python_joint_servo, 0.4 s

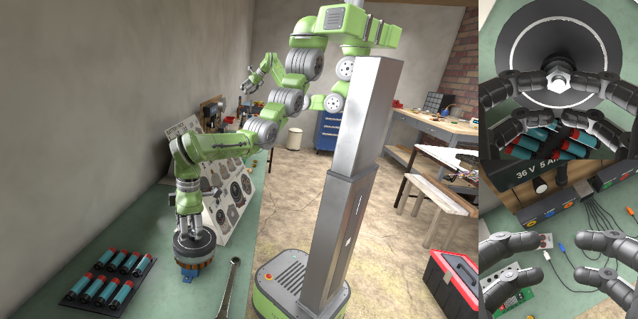R joints -11 11 61 65 138 122 -132, 665 -80 399, 61 11 -78, 19 -98 1, 27, tips 18 -21 131, 18 21 130, -18 21 131, -18 -22 131. L joints 98 38 7 54 138 122 18, 9 751 111, 0 0 -100, -93 38 0, 16, tips 19 16 130, 18 -16 131, -18 -11 129, -18 11 129. Torso joints 814. Base. Camera -477 1058 564, 66 -66 -36, -68 -73 8
right.servo_j([-0.196, 0.195, 1.058, 1.140, 2.402, 2.127, -2.305])
right.gripper.move(0.027)
right.move_thumb(0.018, -0.021, 0.131)
right.move_index(0.018, 0.021, 0.130)
right.move_middle(-0.018, 0.021, 0.131)
right.move_ring(-0.018, -0.022, 0.131)
left.servo_j([1.703, 0.669, 0.115, 0.935, 2.412, 2.127, 0.319])
left.gripper.move(0.016)
left.move_thumb(0.019, 0.016, 0.130)
left.move_index(0.018, -0.016, 0.131)
left.move_middle(-0.018, -0.011, 0.129)
left.move_ring(-0.018, 0.011, 0.129)
torso.move(0.814)
base.move(0.000, 0.000, 0.000)

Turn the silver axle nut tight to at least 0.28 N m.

right.servo_j([-0.197, 0.197, 1.061, 1.138, 2.399, 2.131, -2.307])
right.move_middle(-0.018, 0.021, 0.130)
right.move_ring(-0.018, -0.021, 0.131)
left.servo_j([1.687, 0.592, 0.153, 1.022, 2.368, 2.192, -0.636])
left.gripper.move(0.001)
left.move_thumb(0.019, 0.015, 0.130)
left.move_index(0.018, -0.012, 0.130)
left.move_middle(-0.018, -0.012, 0.130)
left.move_ring(-0.018, 0.012, 0.130)
torso.move(0.813)
base.move(0.000, 0.000, 0.001)
